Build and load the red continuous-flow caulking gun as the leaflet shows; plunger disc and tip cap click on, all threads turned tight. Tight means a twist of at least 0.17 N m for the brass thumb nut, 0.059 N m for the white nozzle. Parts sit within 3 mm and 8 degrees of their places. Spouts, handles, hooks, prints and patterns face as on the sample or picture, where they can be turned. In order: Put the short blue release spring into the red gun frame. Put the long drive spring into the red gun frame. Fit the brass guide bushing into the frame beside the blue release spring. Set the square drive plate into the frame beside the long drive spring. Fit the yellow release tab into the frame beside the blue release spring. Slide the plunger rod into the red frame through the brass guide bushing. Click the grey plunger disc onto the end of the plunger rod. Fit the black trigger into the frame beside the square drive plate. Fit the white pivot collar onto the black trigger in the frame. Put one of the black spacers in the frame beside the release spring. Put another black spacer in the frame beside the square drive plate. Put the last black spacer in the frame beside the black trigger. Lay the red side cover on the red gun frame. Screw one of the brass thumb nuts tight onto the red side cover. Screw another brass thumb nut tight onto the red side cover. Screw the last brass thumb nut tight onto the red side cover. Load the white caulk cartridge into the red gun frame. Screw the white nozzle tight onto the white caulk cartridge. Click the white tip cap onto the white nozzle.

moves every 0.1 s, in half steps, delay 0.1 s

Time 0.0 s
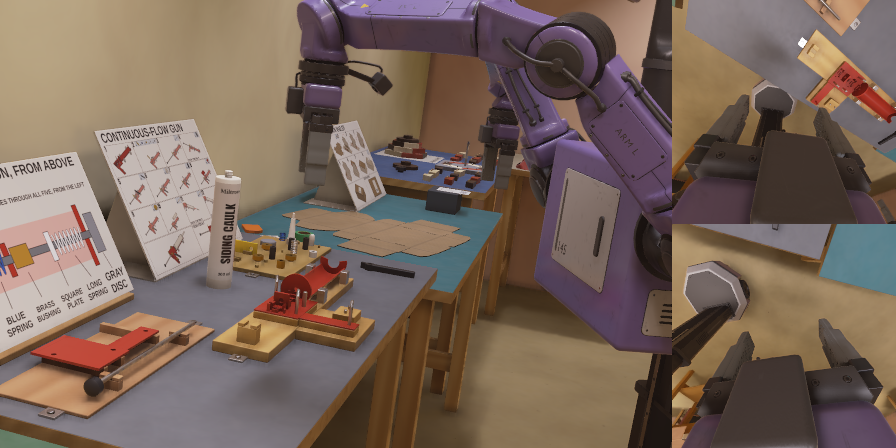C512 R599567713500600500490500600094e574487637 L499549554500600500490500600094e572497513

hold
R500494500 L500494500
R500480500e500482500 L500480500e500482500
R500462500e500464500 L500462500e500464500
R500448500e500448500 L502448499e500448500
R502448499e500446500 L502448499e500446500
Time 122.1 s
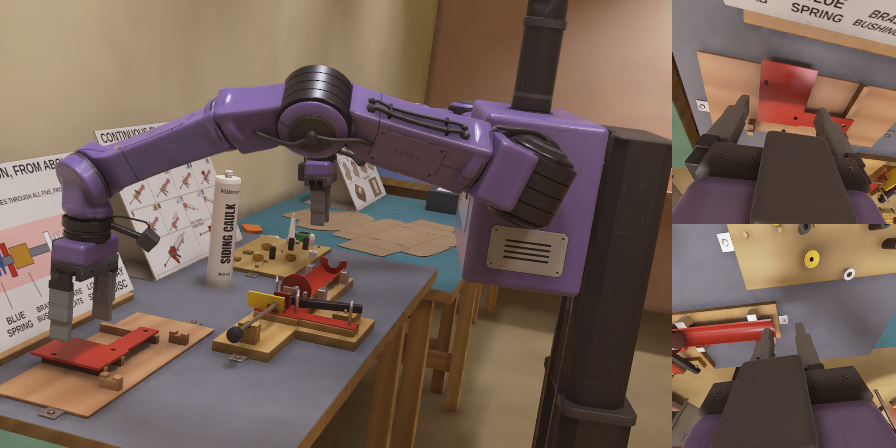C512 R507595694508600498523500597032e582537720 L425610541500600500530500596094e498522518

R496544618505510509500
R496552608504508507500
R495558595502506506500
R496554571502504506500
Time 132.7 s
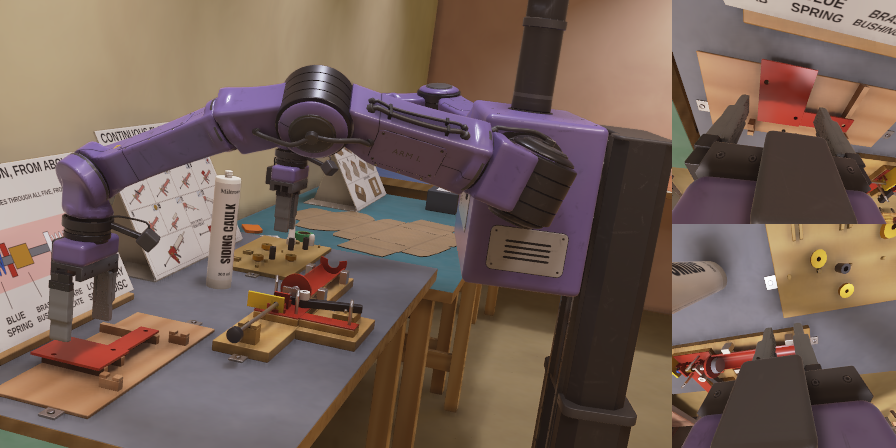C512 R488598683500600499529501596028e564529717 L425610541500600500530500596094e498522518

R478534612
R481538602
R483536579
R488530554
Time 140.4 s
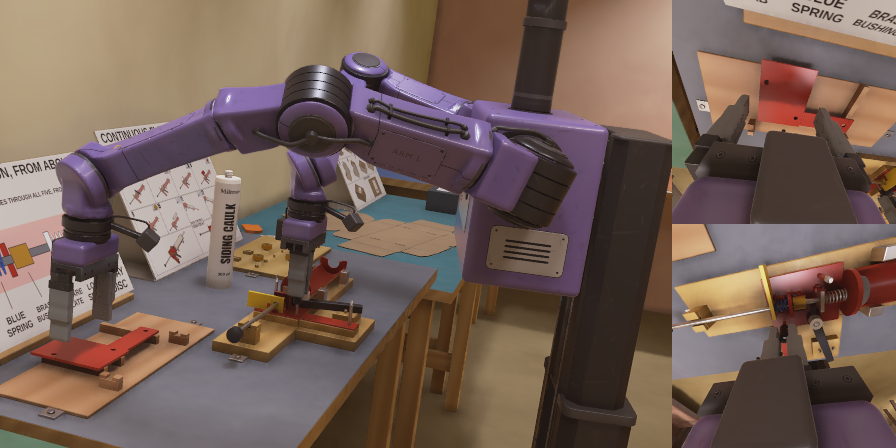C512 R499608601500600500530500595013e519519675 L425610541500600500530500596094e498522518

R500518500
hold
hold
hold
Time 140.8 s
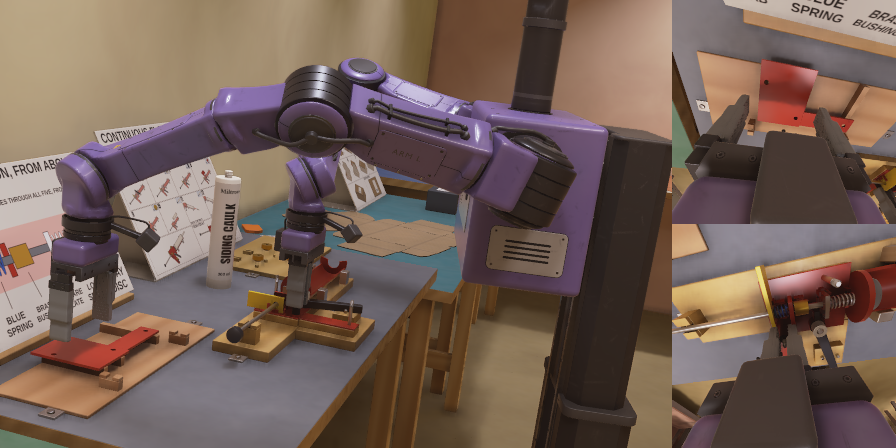C512 R499612601500600500530500595013e518521675 L425610541500600500530500596094e498522518

R500500500500500500510
R500500500500500500505
hold
hold
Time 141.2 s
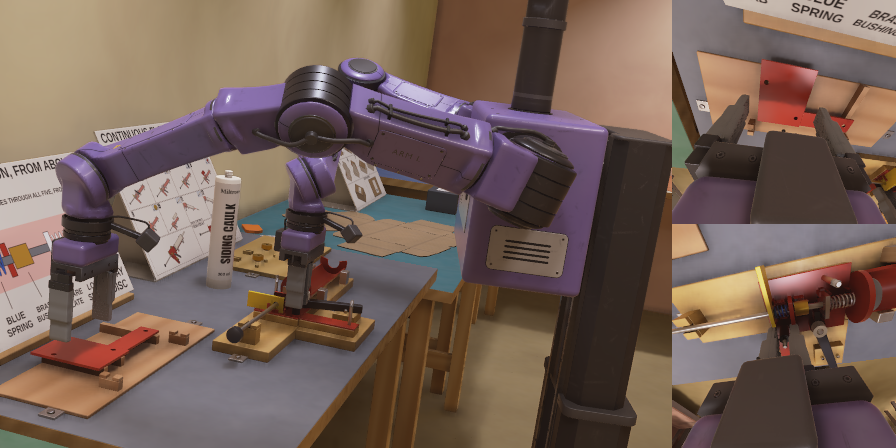C512 R499612601500600500530500595018e518521675 L425610541500600500530500596094e498522518

R500494500
R500486500
R501470502
R501452504e513476513
R499442521e522470526
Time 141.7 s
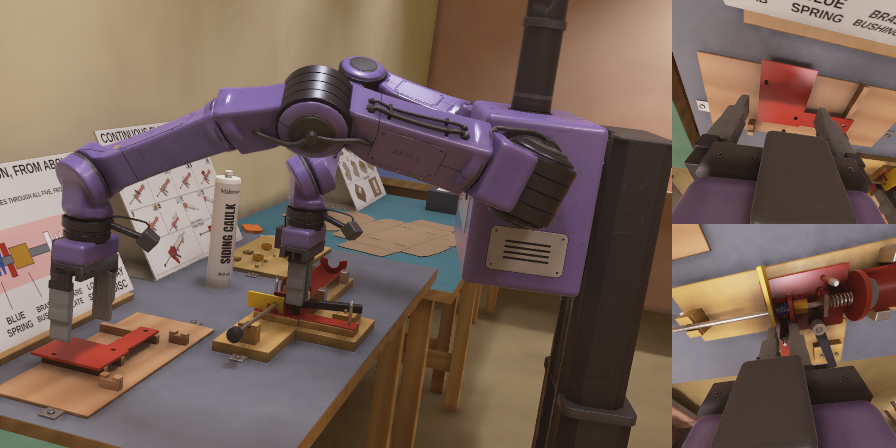C512 R499610601500600500530500595018e518520675 L425610541500600500530500596094e498522518

R497442547e532476548
R496454576500502500500e546482571
R495468603e559492586
R493482620502504499500e568504594
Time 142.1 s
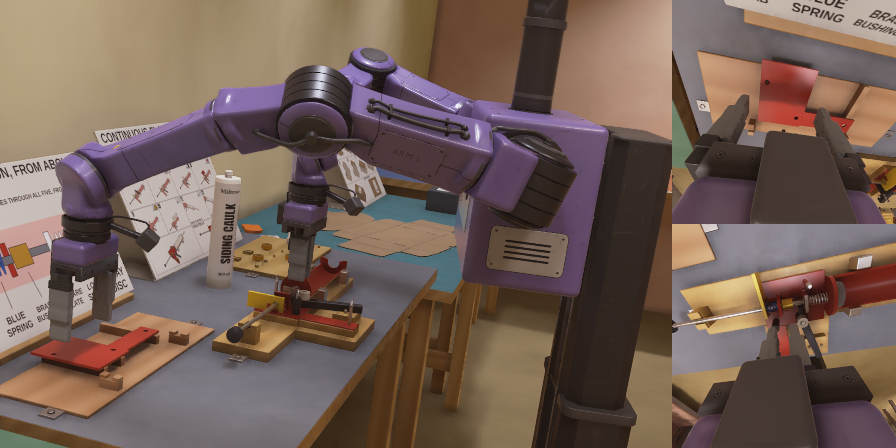C512 R499600607499600499530501595018e523515682 L425610541500600500530500596094e498522518

R492488629502504499500e576514595
R494494630502506499510e582522593
R492496631502506499500e586524585
R493498633502506499500e589528576
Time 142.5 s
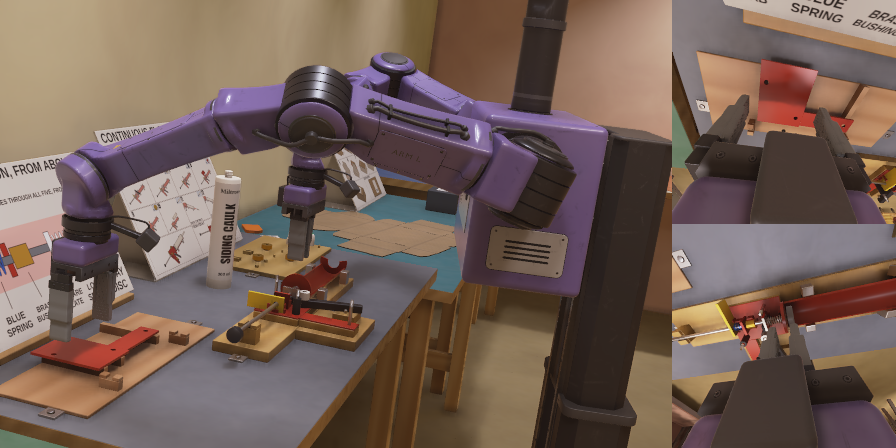C512 R497597628499600499533501595026e536517699 L425610541500600500530500596094e498523518

R492498637502506499500e593528568
R493500639e594532560
R493502639502504499500e588538549
R493502636503506500500
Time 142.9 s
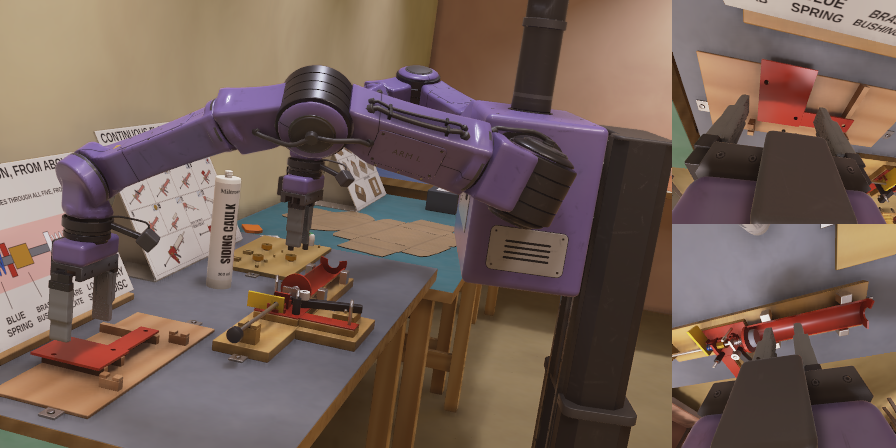C512 R496597651500600499536501593028e552522711 L425610541500600500530500596094e498522518

R493504636503506500500
R492504637503506500500
R490506638502506499500
R491508640502506499500
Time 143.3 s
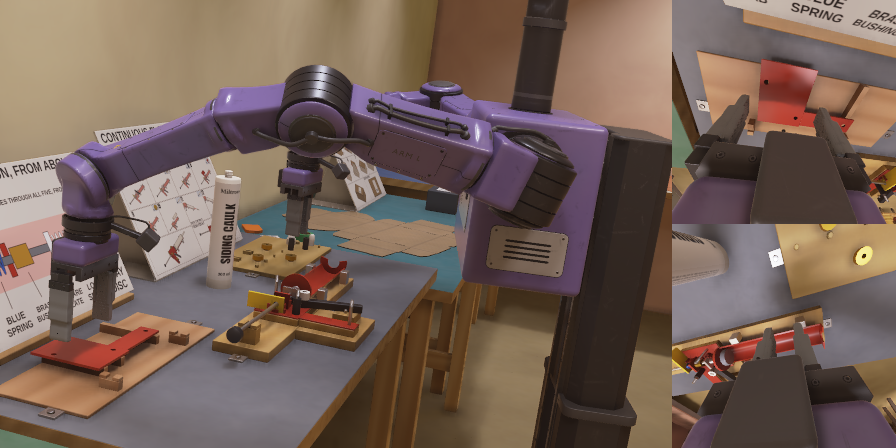C512 R495597674500600499539501592028e566528717 L425610541500600500530500596094e498522518

R493510639502506499500
R492510637
R492512634503506500500
R492514634
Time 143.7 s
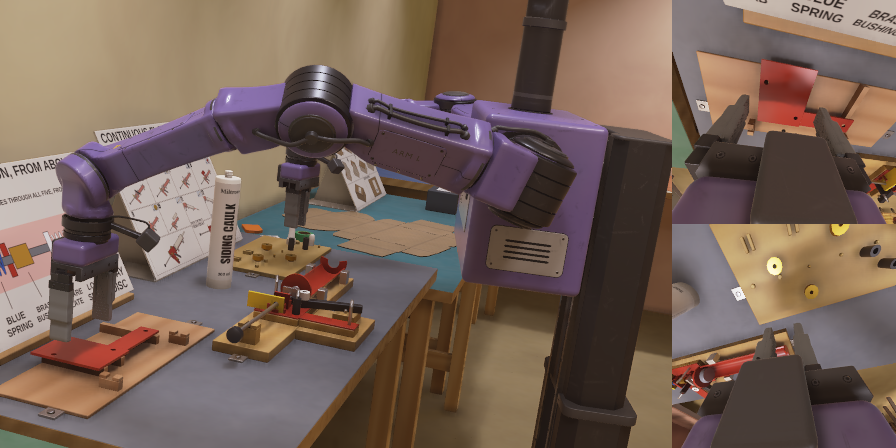C512 R494599697500600499542501591028e574533719 L425610541500600500530500596094e498522518

R492518631503506500500
R492524629
R493532620503504500500
R493534602501504502500
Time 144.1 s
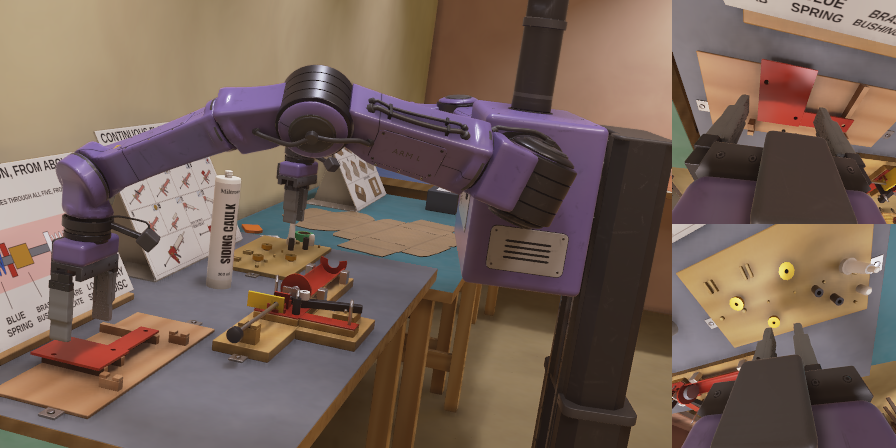C512 R493601717500600499544501590028e575534719 L425610541500600500530500596094e498522518

R496532573e482506500
R496522545
hold
hold
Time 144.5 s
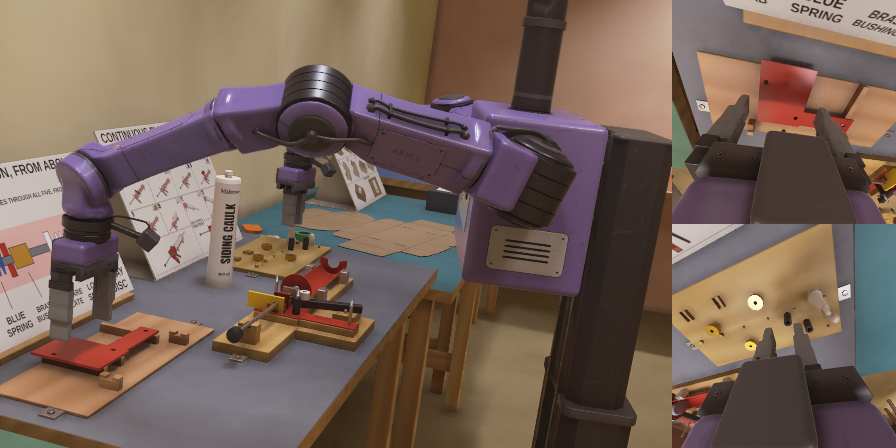C512 R492607734500600499546501589028e572534719 L425610541500600500530500596094e498522518

hold
R500500500
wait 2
R500508500
R500516500
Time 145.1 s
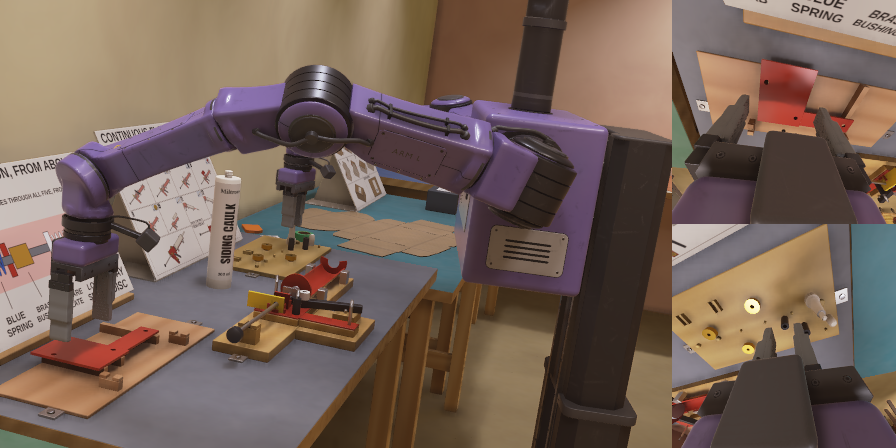C512 R492607735500600500546500589028e572534719 L425610541500600500530500596094e498522518

R500532500
R500544500
R502546499
R502538499
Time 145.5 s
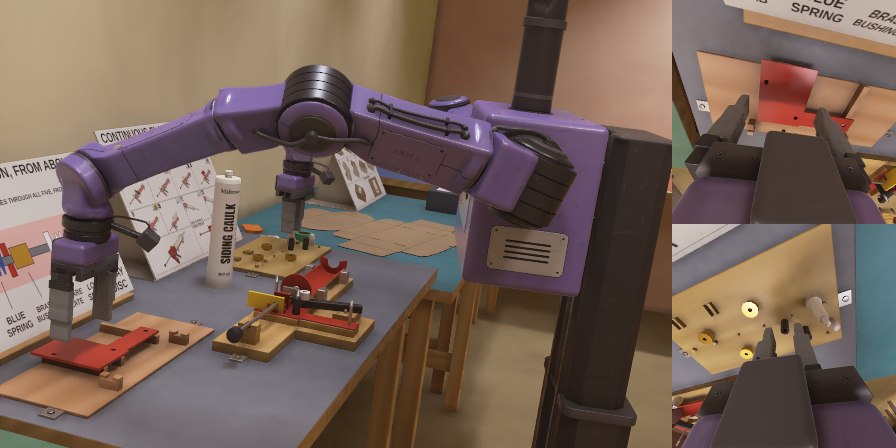C512 R492612735500600500546500589028e571535719 L425610541500600500530500596094e498522518

R502526499
R500514500
hold
R500502500
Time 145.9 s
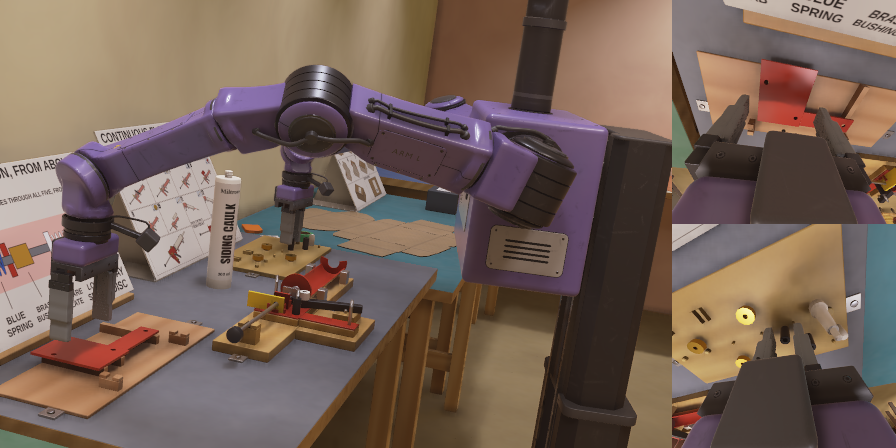C512 R492617735500600500546500589028e570535719 L425610541500600500530500596094e498522518

hold
R500500500500500500482
hold
hold
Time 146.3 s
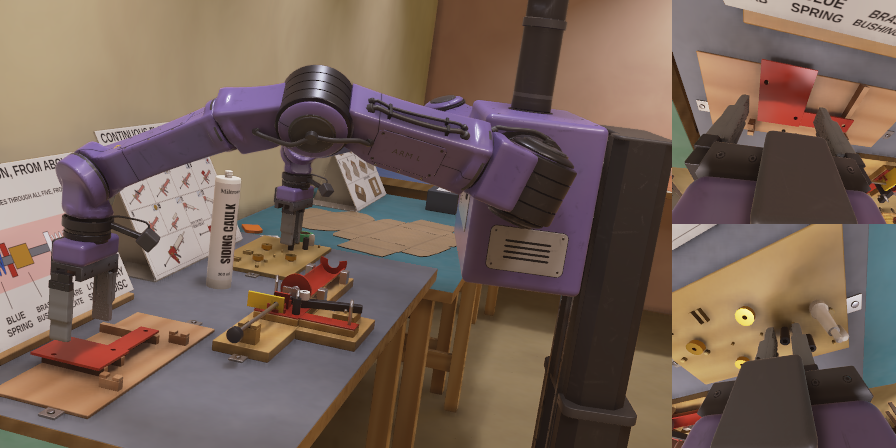C512 R492618735500600500546500589013e570535719 L425610541500600500530500596094e498522518

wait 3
R502492499500500500506
R502480496
R500462484
R500446466
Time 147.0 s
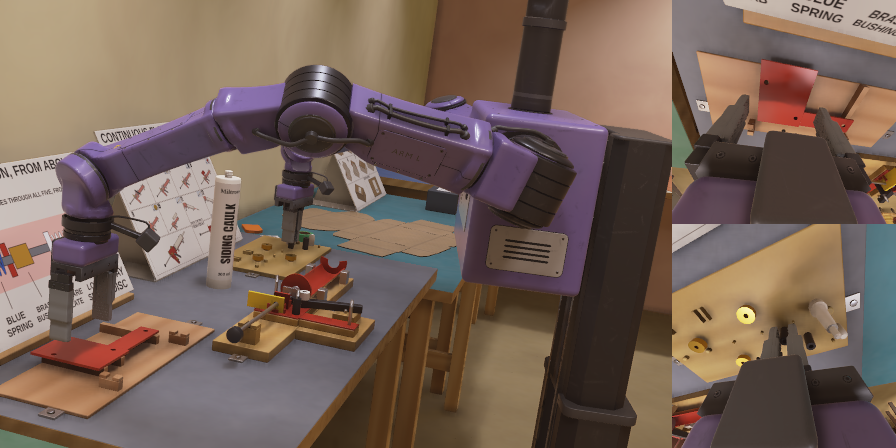C512 R492616735500600500546500589013e570535719 L425610541500600500530500596094e498522518

R497440437
R498444413
R498454395
R498464385
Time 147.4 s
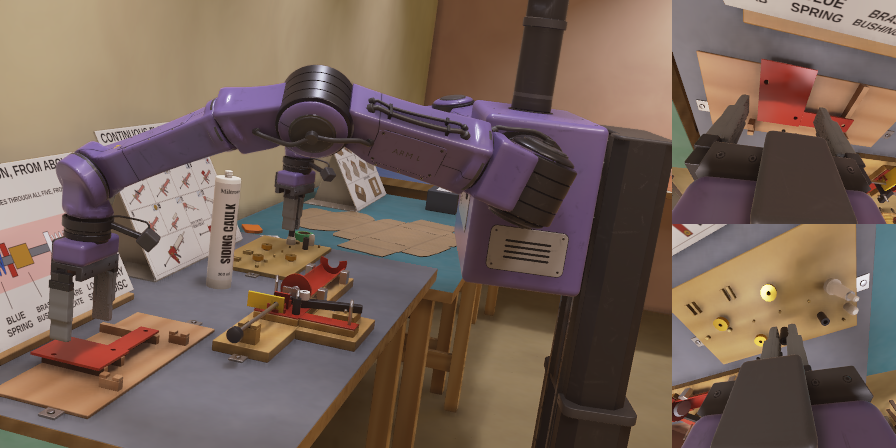C512 R491606724499600500546500589013e573534719 L425610541500600500530500596094e498522518

R497472378
R496478376
R496482373e472488495
R498484372
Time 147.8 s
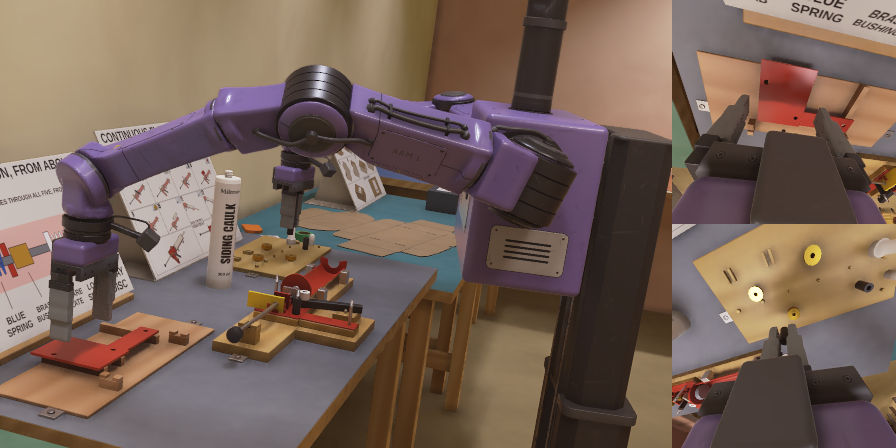C512 R491601703499600501546500589013e573532719 L425610541500600500530500596094e498522518

R498486366499500498500
R498488366
R497490365
R497492365e429468471
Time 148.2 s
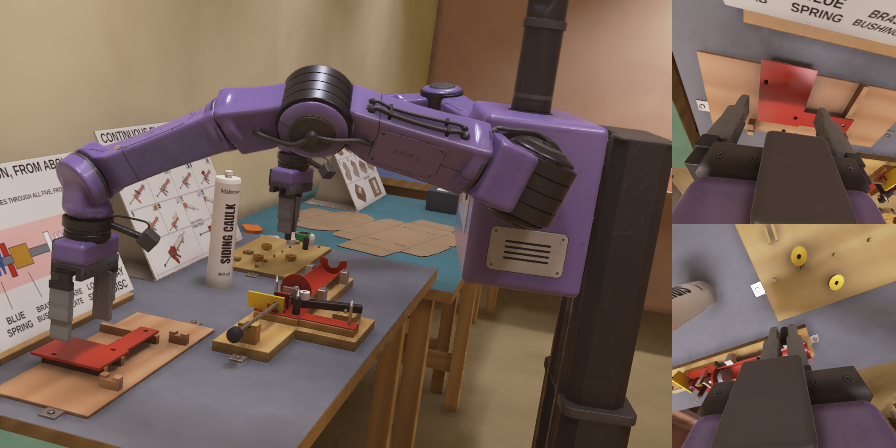C512 R490599681500600501546499589013e565529717 L425610541500600500530500596094e498522518

R497492365e424470465
R497494365e421470459
R497496365e417470450
R495496366
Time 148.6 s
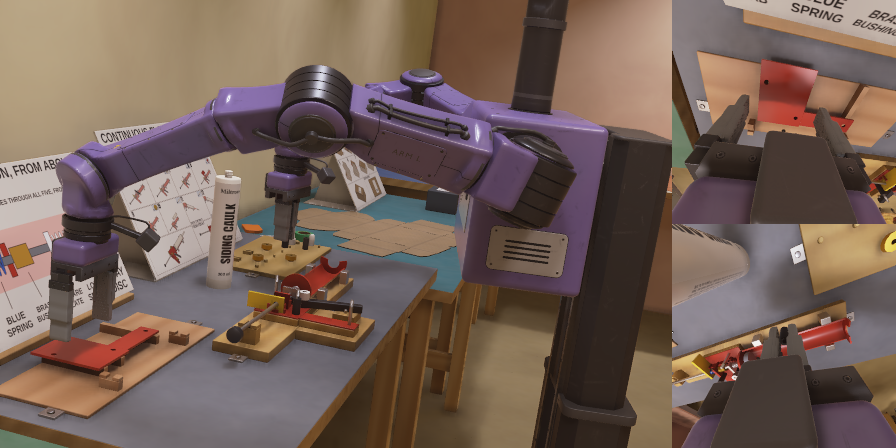C512 R489598658500600501546499589013e553523711 L425610541500600500530500596094e498522518

R498498369
R498500372e423476432
R497504378e426482426
R496506386e432486424
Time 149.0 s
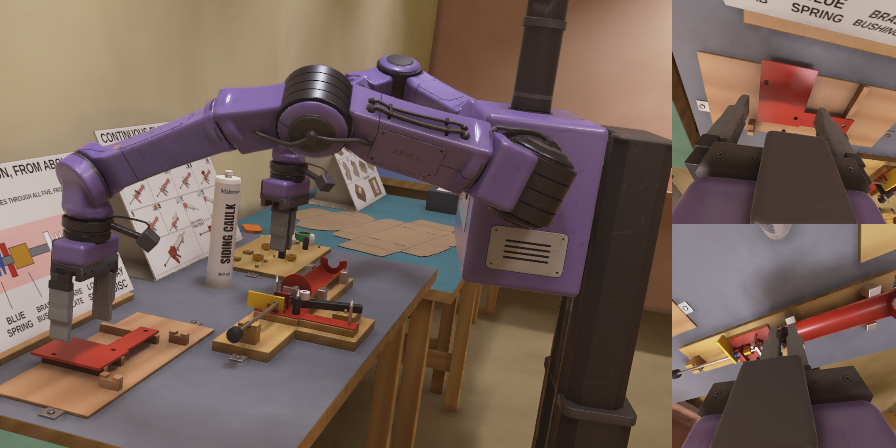C512 R489598636500600501546499589013e538517701 L425610541500600500530500596094e498522518

R496506407e448490437
R498504434e464496454
R498502466
R498500486
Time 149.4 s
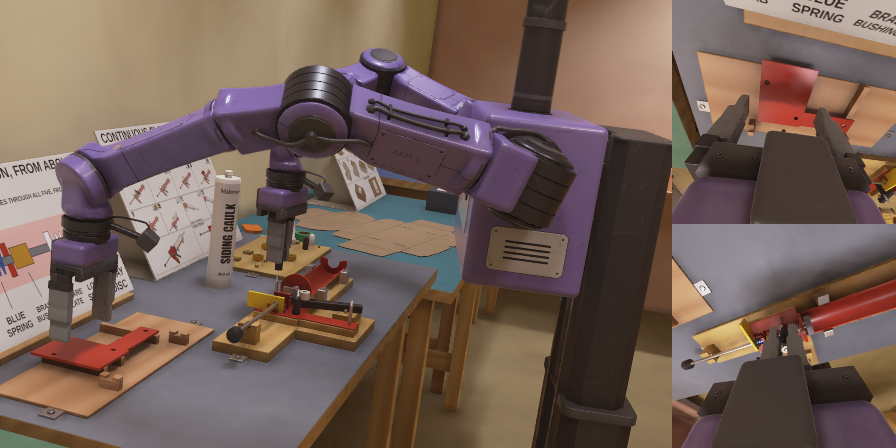C512 R489599621500600500546499589013e528515689 L425610541500600500530500596094e498522518

hold
hold
hold
R500502500
R500504500
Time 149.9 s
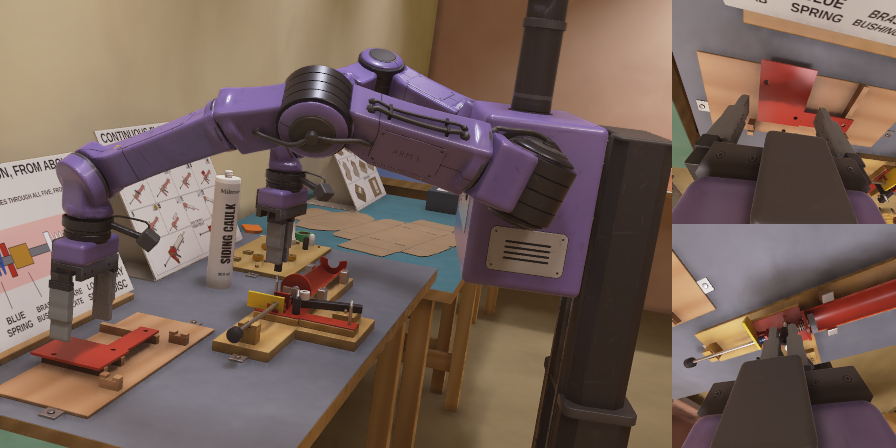C512 R488599620500600500546500589013e527515688 L425610541500600500530500596094e498523518

R501508502
R501510502
R501512502
R500510500
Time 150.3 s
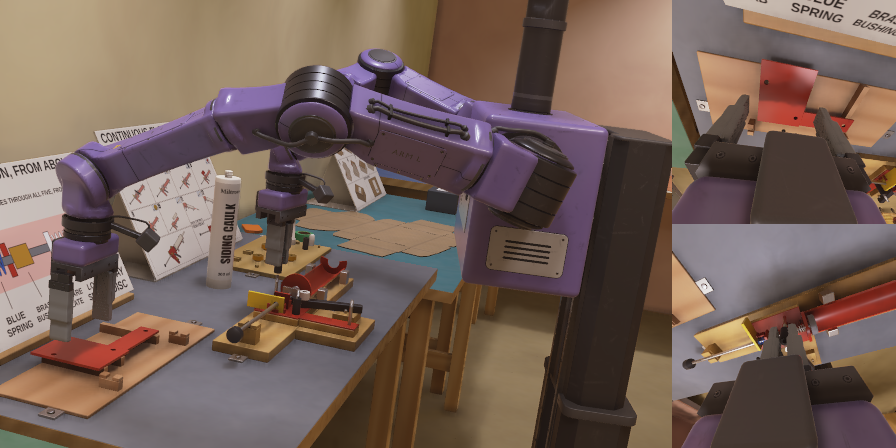C512 R488600620500600500546500589013e527516688 L425610541500600500530500596094e498523518

R500508500
R500506500
hold
hold
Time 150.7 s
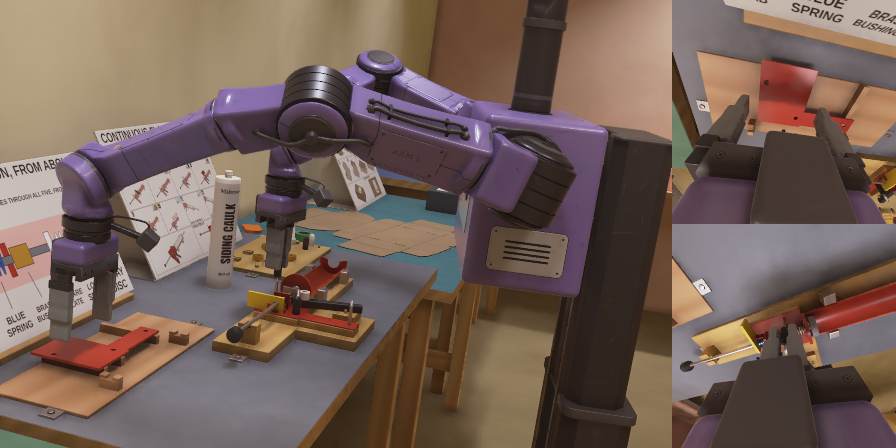C512 R488601620500600500546500589013e527516688 L425610541500600500530500596094e498523518

hold
R500508500
R500518500
R500532500
R500540500e490524498
